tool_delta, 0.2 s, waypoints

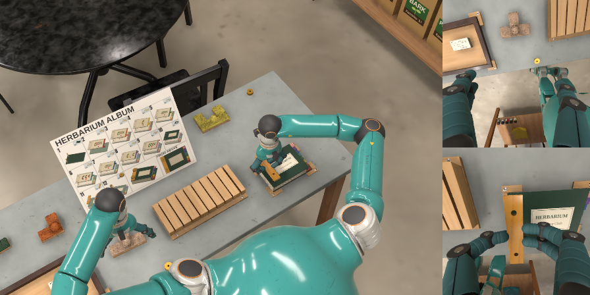R 112 1546 948, 1 100 -1, 85 -1 53, 18, tips 0 -20 129, 12 16 130, -12 16 130. L -305 1377 607, -1 100 -1, 95 1 32, 126, tips 0 75 145, 12 -74 147, -12 -74 147. Base. Camera 1620, -2 83 56, 100 3 0

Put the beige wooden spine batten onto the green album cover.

R501500514500501499486t500511494i500490496m500490495 L499500500501501500500 B500501500
